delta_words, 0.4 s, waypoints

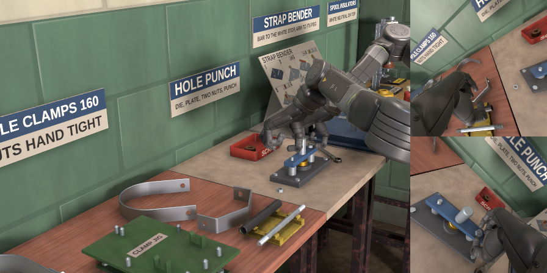R 299 549 1439, 1 100 0, -86 0 51, 12, tips 18 27 106, 18 67 108, 6 43 74, -10 40 66, -21 39 59. L 171 453 1168, 0 100 0, 92 0 -39, 14, tips 18 -26 106, 17 -67 107, 6 -44 75, -10 -40 66, -21 -39 60. Base. Camera 606, -1 33 95, 100 4 0

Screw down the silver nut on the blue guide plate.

R left 2 away 1 tipnear 1 ccw 41 close 4t500504500i500496500m500500500r500500500l500500500 L right 1 away 1 tipaway 0t500500499i500500500m500500500r500500500l500500500
